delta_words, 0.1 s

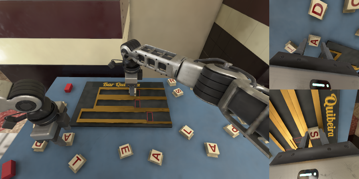R -12 432 416, 1 100 0, 2 0 100, 33. L -245 428 192, 0 100 0, -9 0 100, 48. Base. Head 0 46. Camera 467, 0 72 70, 100 0 0

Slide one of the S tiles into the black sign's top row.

R left 8 down 2 close 11 L down 15 tipaway 0 B500500500
